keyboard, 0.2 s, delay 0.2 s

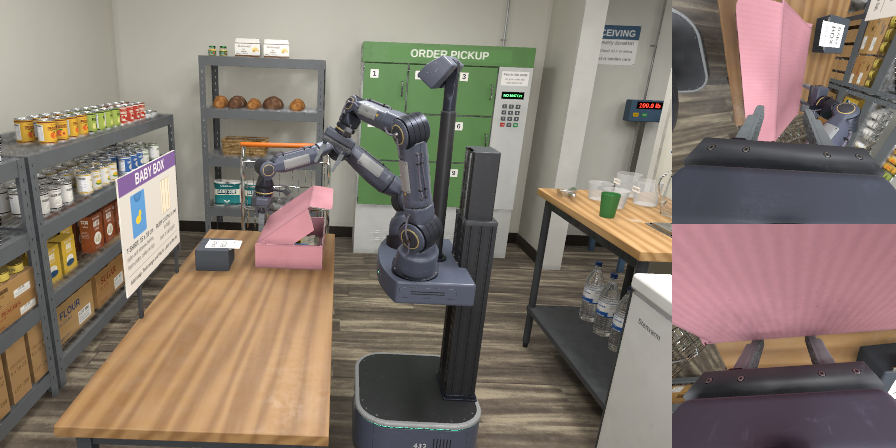R -258 592 1834, -5 100 0, -1 0 -100, 59. L -26 332 1764, -47 88 0, -88 -47 1, 56. Base. Camera 666, 1 30 95, 100 -4 0

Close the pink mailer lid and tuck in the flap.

L> a2 f27 w27
